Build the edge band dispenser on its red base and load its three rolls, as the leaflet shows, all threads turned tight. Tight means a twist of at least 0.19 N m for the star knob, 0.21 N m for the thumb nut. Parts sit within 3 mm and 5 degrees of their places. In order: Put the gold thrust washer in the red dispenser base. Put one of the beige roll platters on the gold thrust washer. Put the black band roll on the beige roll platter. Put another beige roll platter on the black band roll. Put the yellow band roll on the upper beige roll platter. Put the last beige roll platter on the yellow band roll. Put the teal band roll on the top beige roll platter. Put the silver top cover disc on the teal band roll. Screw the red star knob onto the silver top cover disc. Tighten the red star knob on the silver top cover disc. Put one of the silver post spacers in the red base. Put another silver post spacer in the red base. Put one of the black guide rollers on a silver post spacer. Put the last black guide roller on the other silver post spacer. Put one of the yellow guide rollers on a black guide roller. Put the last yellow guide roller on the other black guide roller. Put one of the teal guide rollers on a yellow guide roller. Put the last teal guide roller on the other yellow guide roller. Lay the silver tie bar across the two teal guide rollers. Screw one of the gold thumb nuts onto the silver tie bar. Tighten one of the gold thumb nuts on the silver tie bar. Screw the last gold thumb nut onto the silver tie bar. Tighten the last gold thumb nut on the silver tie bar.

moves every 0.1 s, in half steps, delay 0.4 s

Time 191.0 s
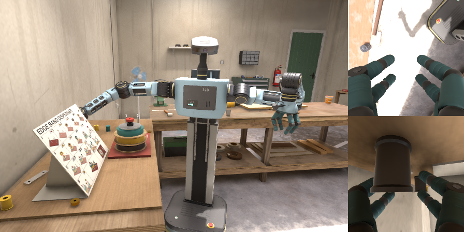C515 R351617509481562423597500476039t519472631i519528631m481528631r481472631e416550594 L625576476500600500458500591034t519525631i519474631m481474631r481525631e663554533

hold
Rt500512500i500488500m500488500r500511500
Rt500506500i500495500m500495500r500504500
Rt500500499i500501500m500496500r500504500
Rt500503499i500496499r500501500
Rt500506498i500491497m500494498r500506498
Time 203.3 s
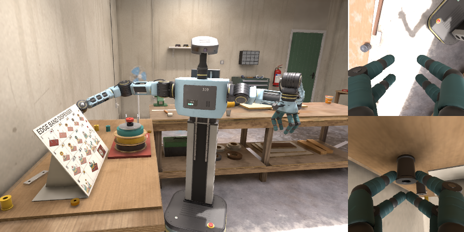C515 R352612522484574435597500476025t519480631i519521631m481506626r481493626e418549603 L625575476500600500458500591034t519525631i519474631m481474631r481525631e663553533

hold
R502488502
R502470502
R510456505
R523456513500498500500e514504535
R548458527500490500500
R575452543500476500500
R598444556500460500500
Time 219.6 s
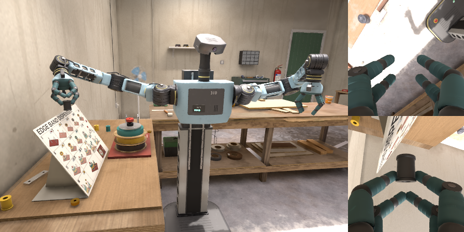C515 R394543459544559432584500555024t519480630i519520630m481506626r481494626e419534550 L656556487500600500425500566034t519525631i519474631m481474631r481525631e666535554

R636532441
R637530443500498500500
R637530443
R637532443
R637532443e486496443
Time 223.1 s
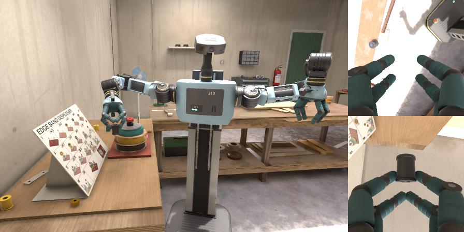C515 R436564458524559423595500530024t519480630i519520630m481506626r481494626e425535580 L631556447500600500455500589034t519525631i519474631m481474631r481525631e666536503

B500511428
B501511426
B501511423
B500512421
B500512420
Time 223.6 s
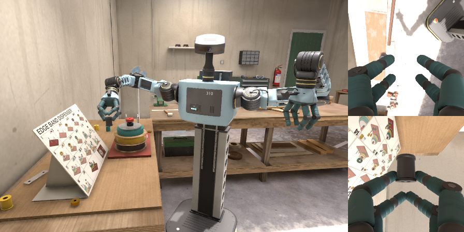C515 R421564488503559419600500504024t519480630i519520630m481506626r481494626e442535609 L607556427500600500480500598034t519525631i519474631m481474631r481525631e654536472

B500513419
B501513417
B501513416
B501513416
B500513415
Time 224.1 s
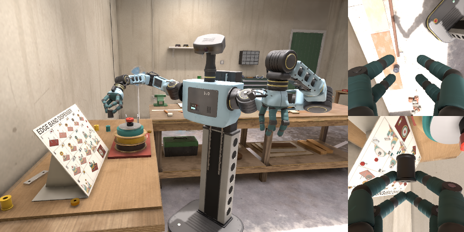C515 R414564526479559422597500474024t519480630i519520630m481506626r481494626e470535636 L573556413500600500510500600034t519525631i519474631m481474631r481525631e631536441

B500513414
B500513414
B501513414
B501513414
B501513415
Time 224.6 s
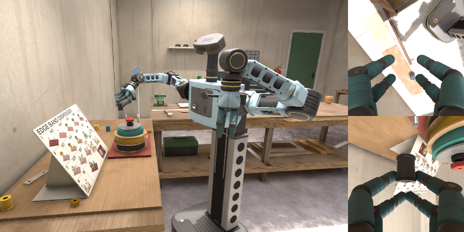C515 R419564567455559433583500445024t519480630i519520630m481506626r481494626e508535654 L534556409500600500541500591034t519525631i519474631m481474631r481525631e598536417

B500513415
B500513416
B500513417
B501513418
B501512419
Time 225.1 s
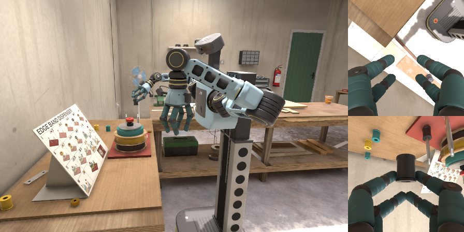C515 R438564606436559451561500420024t519480630i519520630m481506626r481494626e549535658 L495556419500600500569500573034t519525631i519474631m481474631r481525631e557536406

B501512421
R502500500 B500512423
B500511425
B500511427
B500511429
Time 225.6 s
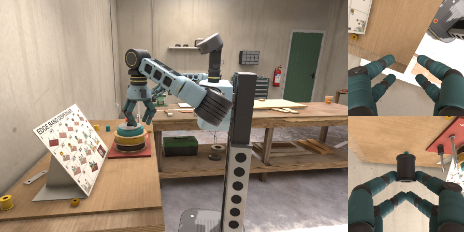C515 R466564634424559474533500405024t519480630i519520630m481506626r481494626e588535650 L462556439500600500588500548034t519525631i519474631m481474631r481525631e518536407

B500511431
B501510434
B501509437
B500509440
B500509443
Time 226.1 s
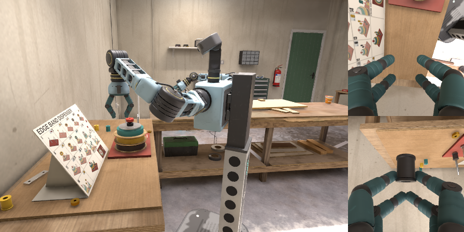C515 R499564652419559496505500400024t519480630i519520630m481506626r481494626e620535632 L440556465500600500598500521034t519525631i519474631m481474631r481525631e485536419

B500508447
B500508450
B500507453
B500507456
B500506460
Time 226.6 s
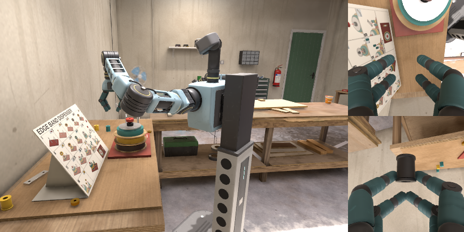C515 R528564659421559515481500402024t519480630i519520630m481506626r481494626e641535612 L427556491500600500600500498034t519525631i519474631m481474631r481525631e461536435

B500505464
B500505469
B500505472
B500504476
B500503480
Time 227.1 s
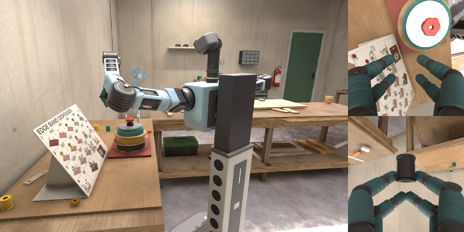C515 R550564659424559528465500406024t519480630i519520630m481506626r481494626e653535595 L422556511500600500598500481034t519525631i519474631m481474631r481525631e446536449

B500502484
B500501488
B500501493
hold
hold
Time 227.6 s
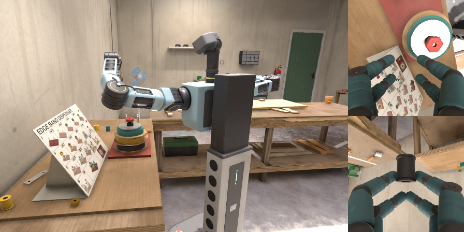C515 R562564658427559535456500410024t519480630i519520630m481506626r481494626e658535585 L421556523500600500596500471034t519525631i519474631m481474631r481525631e439536458

R479496483500498500500
R456494469500496500500
R423492449500494500500
R400488434500492500500
R383486423500490500500
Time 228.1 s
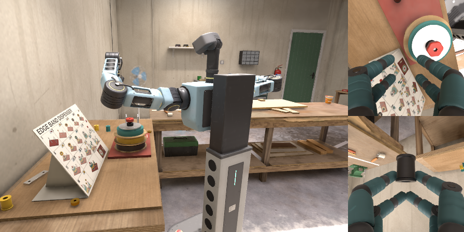C515 R564564657428559537455500411024t519480630i519520630m481506626r481494626e658535584 L420556525500600500595500470034t519525631i519474631m481474631r481525631e438536459

R377484420500488502500
R376484418500486502500
R376486418500486502500e399586605
R376484418500486502500
R376486416500484502500
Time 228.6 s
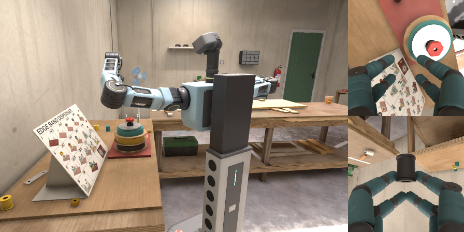C515 R544563645427560532460500408024t519480630i519520630m481506626r481494626e652544598 L420556525500600500595500470034t519525631i519474631m481474631r481525631e438536459

R376486412500484502500
R378488412500482502500
R380490410500482502500
R380492410500482502500
R382496407500484500500e359496515
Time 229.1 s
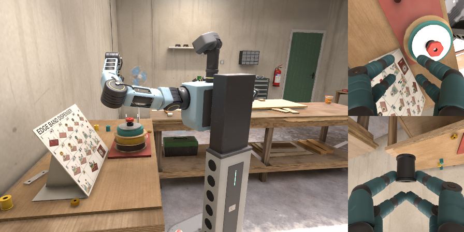C515 R516560627423559524470500404024t519480630i519520630m481506626r481494626e624560619 L420556525500600500595500470034t519525631i519474631m481474631r481525631e439535459

R384500407500484500500
R386506405500484502500
R386510405500482502500
R388514405500484502500
R390518405500484502500
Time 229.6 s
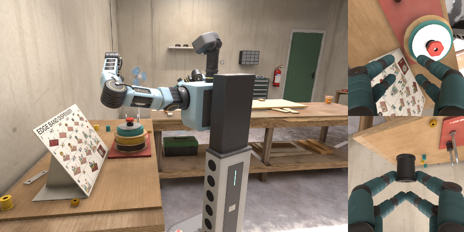C515 R488558607421559514482500402024t519480630i519520630m481506626r481494626e591561625 L420556525500600500595500470034t519525631i519474631m481474631r481525631e439535459

R391522403500486502500
R393524403500486502500e400494444
R402526410500488502500e410490442
R413526421500490502500
R438524442
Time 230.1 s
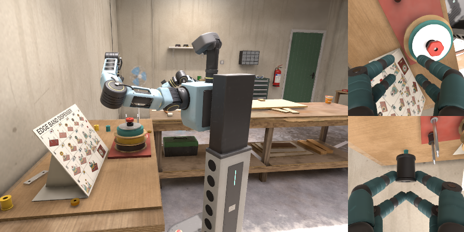C515 R462561586420559505494500400024t519480630i519520630m481506626r481494626e564560618 L420556525500600500595500470034t519525631i519474631m481474631r481525631e439535459

R462520464498496502500
R485514483
hold
R502502500
hold
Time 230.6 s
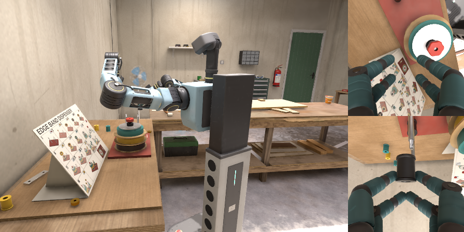C515 R442567569419559499501501400024t519480630i519520630m481506626r481494626e548559607 L420556525500600500595500470034t519525631i519474631m481474631r481525631e439536459

hold
hold
hold
R506498502
hold
R506498502t500514495i500482494
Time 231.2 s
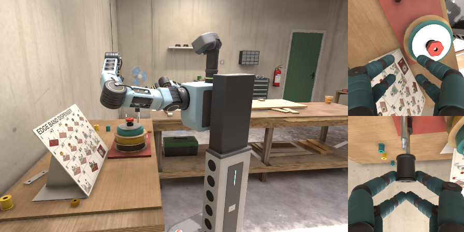C515 R441568568419559498502500400024t519480630i519520630m481506626r481494626e548559606 L420556525500600500595500470034t519525631i519474631m481474631r481525631e439536459

hold
hold
hold
R502516500
R500534500
R500548500
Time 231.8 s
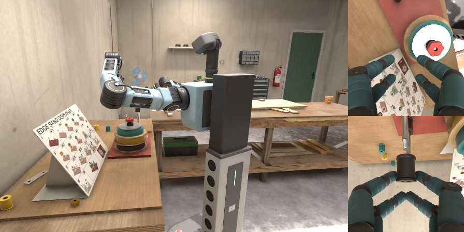C515 R441568568419559498502500400024t519481630i519521631m481506626r481494626e548560606 L420556525500600500595500470034t519525631i519474631m481474631r481525631e439536459

R502556500
R504568500
R504578500
R504586500
R502588500e512536493
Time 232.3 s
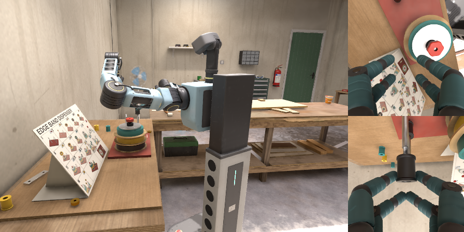C515 R440574568419558498502500400024t519481630i519521631m481506626r481494626e549563606 L420556525500600500595500470034t519525631i519474631m481474631r481525631e439536459

R502588500
R504584500
R504572500
R504554498
R504532500
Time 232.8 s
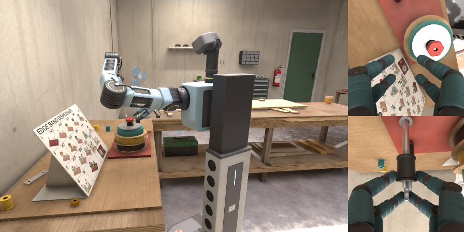C515 R441592568419558498502500400024t519481630i519521631m481506626r481494626e552572605 L420556525500600500595500470034t519525631i519474631m481474631r481525631e439535459

hold
hold
hold
Rt500510497i500485496r500503499 L489496483500484500500e517476485
R502498498t500503499i500495499m500499500r500501500 L474494466500464500500e538448467
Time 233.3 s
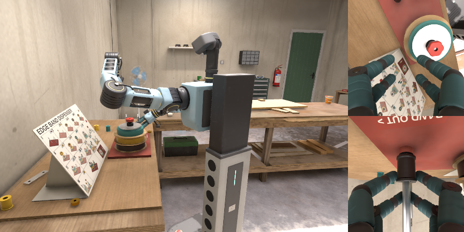C515 R441606568419558498502500400024t519481630i519521631m481506626r481494626e554578603 L420556525500600500595500470034t519525631i519474631m481474631r481525631e439535459

Rt500499500i500501500m500501500r500499500 L456488445500438500500e563414458
Rt500497500i500503500m500503500r500497500 L445484431500418500500e576398465
Rt500495500i500505499m500505500r500495500 L443480426500404502500e569412478
R504496500t500488500i500511499m500518503r500483503 L445476427500398502500
R516484501t500490501i500507500m500519504r500481504 L449476429498396502500
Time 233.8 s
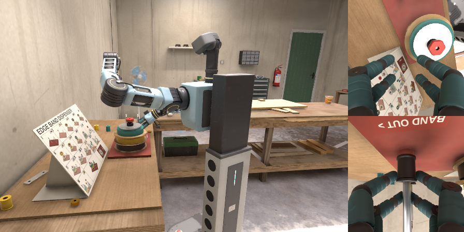C515 R441606568419559498502500400026t519480630i519522631m481507627r481493626e554578603 L417556521500600500598500483034t519525631i519474631m481474631r481525631e444528454

R530470502t500495500m500517503r500484503 L453476431498396502500
R550448501m500510502r500490502e524482533 L458474433498396502500
R562432502t500501500 L464474434498396502500
R558424500m500503501r500497501 L468474436498396502500
R538424500 L470476436498396502500
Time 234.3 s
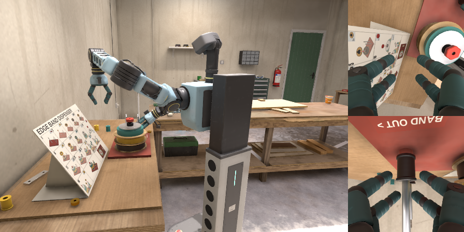C515 R442604568419559498502500400046t519468631i519531631m481523630r481477629e555577605 L404551506501600500584499554034t519525631i519474631m481474631r481525631e455514451

R510420497 L472478434498398500500
R486418497m500501500r500499500e472454500 L473480430500398500500
R478424497 L475484427500398500500
R478436499 L477486427498396502500
R488458501 L479492425498396500500
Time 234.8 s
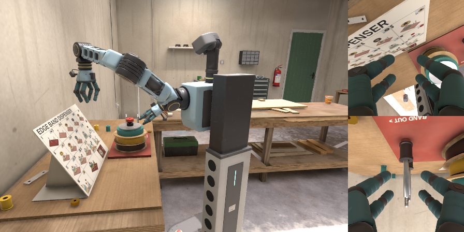C515 R452590568419558498502500400046t519469631i519531631m481530631r481470631e559572611 L396546491500600500519500598034t519525631i519474631m481474631r481525631e460508452

L481496423498396500500
L483502421498398500500
L483506417498398500500
L482512411498398500500
L482516407498398502500
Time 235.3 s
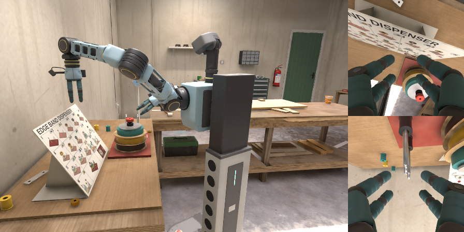C515 R448576568419559498502500400046t519469631i519531631m481531631r481469631e554565610 L390543475501600501443500582034t519525631i519474631m481474631r481525631e461505454

L484518409498410502500
L487520419498424500500
L492522442498450500500
L496522468498472500500
R502498500 L501516486
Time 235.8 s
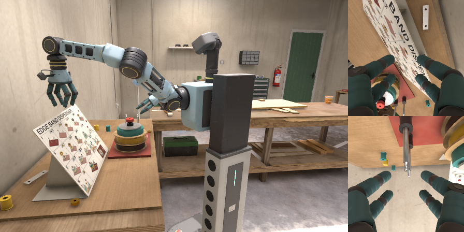C515 R448576568419559498502500400046t519469631i519531631m481531631r481469631e554565610 L385546456500600501402500517034t519525631i519474631m481474631r481525631e460505455

hold
hold
hold
hold
hold
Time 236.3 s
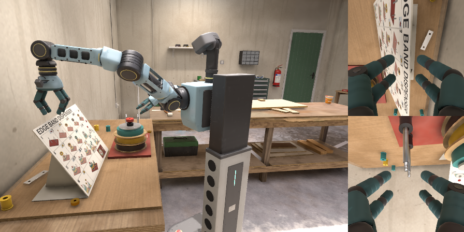C515 R448576568419559498502500400046t519469631i519531631m481531631r481469631e554565610 L383550446500600500401500487034t519525631i519474631m481474631r481525631e458507454

L504498502
L506496502
hold
hold
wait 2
L504522500
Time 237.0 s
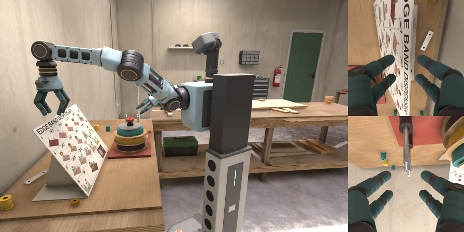C515 R448576568419559498502500400046t519469631i519531631m481531631r481469631e554565610 L383550446500600500401500488034t519525631i519474631m481474631r481525631e459507454

L504546500
L504554500
L504546500
L504528500
hold
L504502500
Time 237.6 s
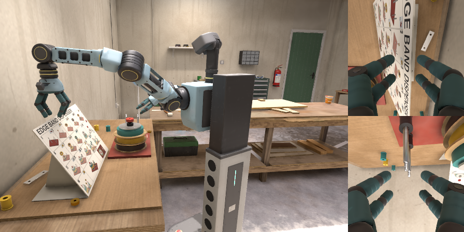C515 R448576568419559498502500400046t519469631i519531631m481531631r481469631e554565610 L383555446500600500401500487034t519525631i519474631m481474631r481525631e459508452

hold
hold
Lt500496500i500505500m500504500r500495500
hold
Lt500496500i500505500m500504500r500494500
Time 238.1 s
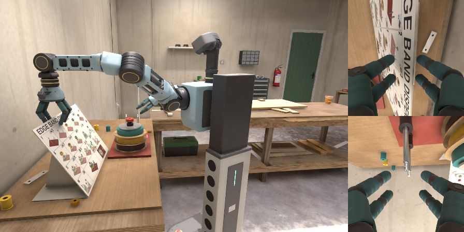C515 R448576568419559498502500400046t519469631i519531631m481531631r481469631e554565610 L383560446500600500401500487034t519525631i519474631m481474631r481525631e460509452

Lt500496500i500505500m500504500r500494500
Lt500496500i500505500m500504500r500494500
Lt500496500i500505500m500504500r500494500
Lt500496500i500505500m500504500r500494500
Lt500496500i500505500m500504500r500494500
Lt500496500i500505500m500504500r500494500
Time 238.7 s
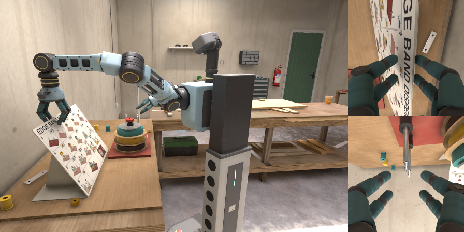C515 R448576568419559498502500400046t519469631i519531631m481531631r481469631e554565610 L383560446500600500401500488021t519518631i519481631m481480631r481517631e460509452

Lt500496500i500505500m500504500r500494499
Lt500496500i500505500m500504500r500499499
Lt500496500i500505500m500504500
Lt500496500i500501500m500504500
Lt500501500i500499500m500504500
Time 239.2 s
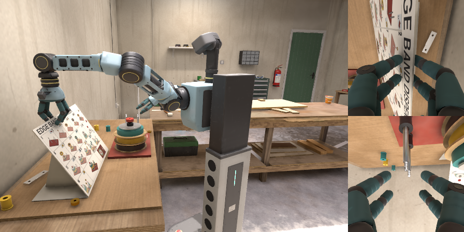C515 R448576568419559498502500400046t519469631i519531631m481531631r481469631e554565610 L383560446500600500401500487008t519512631i519488631m481486631r481510632e460509452

Lt500501500m500504501
Lm500504501
Lt500494498i500508497m500506497r500493497
Lt500484492i500524487m500522487r500477488
Lt500475485i500535475m500534474r500464475
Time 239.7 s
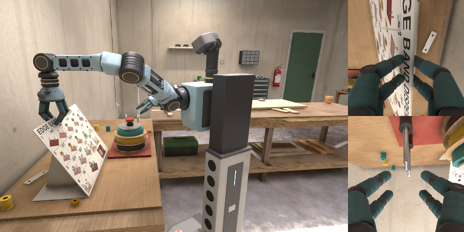C515 R448576568419559498502500400046t519469631i519531631m481531631r481469631e554565610 L383560446500600500401500487005t519511631i519490631m481491631r481511631e460509452

Lt500474483i500536472m500536471r500462471
L501498510m500534473
L498498526500498500500i500534474
L497500542500496502500
L495500552500496502500
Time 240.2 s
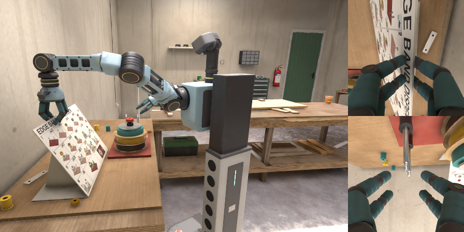C515 R448576568419559498502500400046t519469631i519531631m481531631r481469631e554565610 L383560446501600500401501488000t519508630i519494629m481495629r481508630e460509452

L494498557500496502500
L492498561
L492498565
L492498567
L492498567
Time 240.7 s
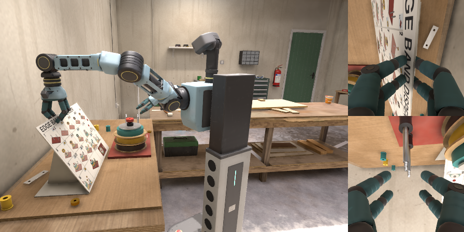C515 R448576568419559498502500400046t519469631i519531631m481531631r481469631e554565610 L382560455501600500401501486000t519508630i519495629m481494629r481508630e458508454

L492498567500498502500
L492498567
L490498567
L490498567
L490498567
